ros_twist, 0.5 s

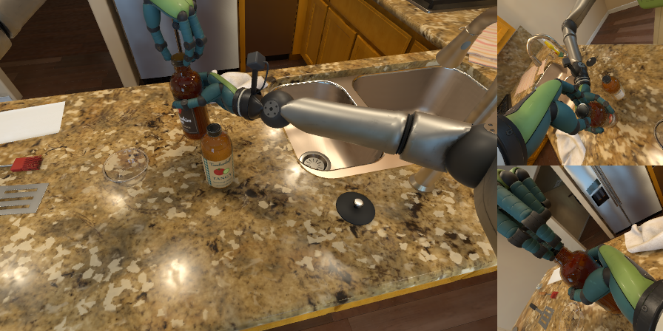R 620 135 167, -14 98 -15, 99 14 -1, 45, tips 16 12 123, 21 73 125, 4 72 125, -13 76 121, -28 82 109. L 620 115 257, 1 -1 -100, 33 94 -1, 31, tips 17 -22 125, 26 -66 126, 7 -69 125, -10 -43 56, -22 -42 51. Head -2 50. Camera 127 -2 517, 64 -2 -77, -3 -100 0

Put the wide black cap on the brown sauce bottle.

right_twist: {linear: {x: 0.000, y: 0.000, z: 0.000}, angular: {x: 0.00, y: 0.00, z: 0.00}}
right_gripper: {position: 0.030}
right_thumb: {thumb_x: 0.000, thumb_y: 0.000, thumb_z: 0.000}
right_index: {index_x: 0.000, index_y: 0.000, index_z: 0.000}
right_middle: {middle_x: 0.000, middle_y: 0.000, middle_z: 0.000}
right_ring: {ring_x: 0.000, ring_y: 0.000, ring_z: 0.000}
right_little: {little_x: 0.000, little_y: 0.000, little_z: 0.000}
left_twist: {linear: {x: -0.001, y: 0.001, z: 0.000}, angular: {x: -0.01, y: 0.00, z: 1.08}}
left_gripper: {position: 0.046}
left_thumb: {thumb_x: -0.003, thumb_y: 0.011, thumb_z: 0.000}
left_index: {index_x: -0.004, index_y: -0.025, index_z: 0.000}
left_middle: {middle_x: -0.001, middle_y: -0.016, middle_z: 0.000}
left_ring: {ring_x: 0.000, ring_y: 0.002, ring_z: 0.008}
left_little: {little_x: 0.001, little_y: 0.006, little_z: 0.008}
head: {pan: 0.00, tilt: 0.00}
